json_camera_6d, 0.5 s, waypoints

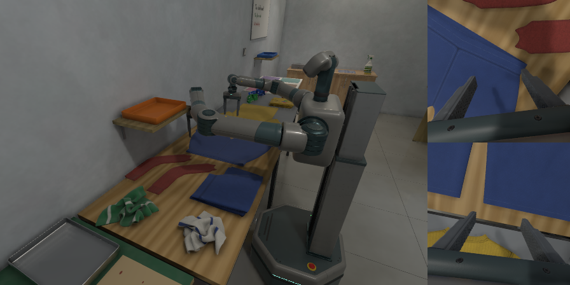R 136 -226 1708, -1 91 41, -93 -17 34, 91. L -96 -51 1364, 1 88 48, -97 11 -19, 91. Base. Camera 1479, -1 -88 -48
{"right": {"position": [0.136, -0.226, 1.708], "rotation": [-0.374, 0.375, -0.848, -0.927, -0.166, 0.335], "gripper": 0.091}, "left": {"position": [-0.096, -0.051, 1.364], "rotation": [0.226, 0.463, -0.857, -0.974, 0.115, -0.194], "gripper": 0.091}, "base": [0.000, 0.000, 0.000]}

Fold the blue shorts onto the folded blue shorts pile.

{"right": {"position": [0.080, -0.235, 1.724], "rotation": [-0.697, 0.241, -0.675, -0.713, -0.329, 0.619], "gripper": 0.083}, "left": {"position": [-0.114, -0.045, 1.368], "rotation": [0.011, 0.477, -0.879, -1.000, 0.011, -0.006], "gripper": 0.083}, "base": [0.000, 0.000, 0.000]}
